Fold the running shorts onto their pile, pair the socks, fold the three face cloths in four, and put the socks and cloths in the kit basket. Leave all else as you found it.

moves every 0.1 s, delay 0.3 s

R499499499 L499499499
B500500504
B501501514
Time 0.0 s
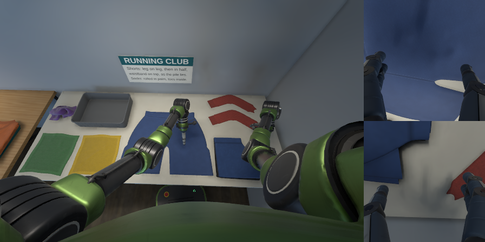C561 R624717343500600500489500599126t500425646i512574647m488574647e576642289 L500717348500600500511500401126t500575645i512426647m488426647e464636290

B501503527
B502505540
B503506551
B503506560
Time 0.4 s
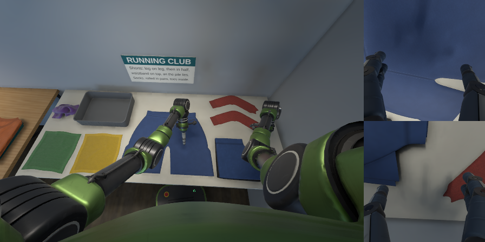C561 R623717343500600500489500599126t500425646i512574647m488574647e576642289 L499716348500600500510500401126t500575645i512426647m488426647e464636290

B503507567
B503508572
B503508574
B503507574
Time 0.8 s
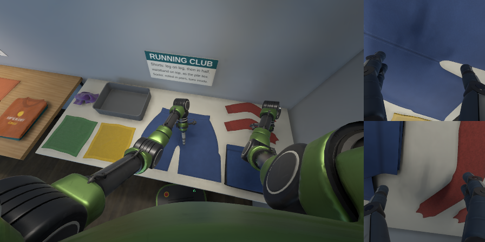C561 R623717343500600500489500599126t500425646i512574647m488574647e578642287 L500717348500600500511500401126t500575645i512426647m488426647e466636290

L499499498 B503507571
B503507564
B503506556
B502505546
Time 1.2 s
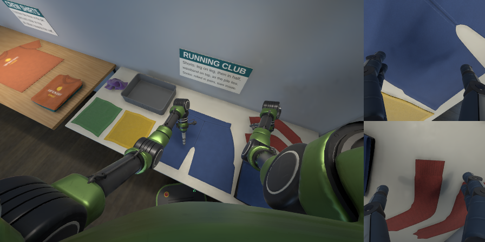C561 R624717343500600500489500599126t500425646i512574647m488574647e578642287 L500717348500600500510500401126t500575645i512426647m488426647e466636290

B501504534
B501502520
B501500508
hold
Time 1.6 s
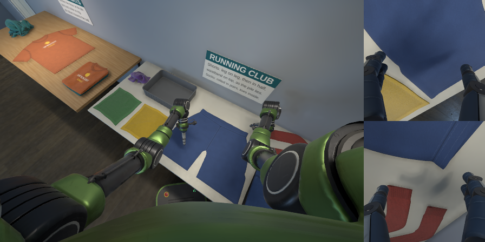C561 R624717342500600499489501599126t500425646i512574647m488574647e577642288 L500717348500600500510500401126t500575645i512426647m488426647e465636290

hold
hold
hold
hold
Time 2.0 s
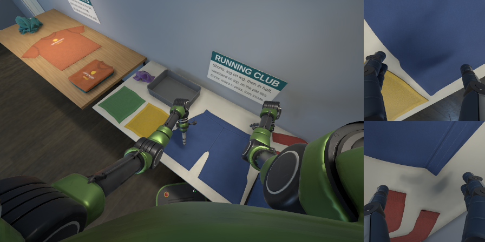C561 R624717343500600500489500599126t500425646i512574647m488574647e576642289 L500717348500600500510500401126t500575645i512426647m488426647e464636290

hold
hold
hold
R496499501504501498500t500501500i500499500m500499500 L498499498501499499500t500499500i500501500m500501500
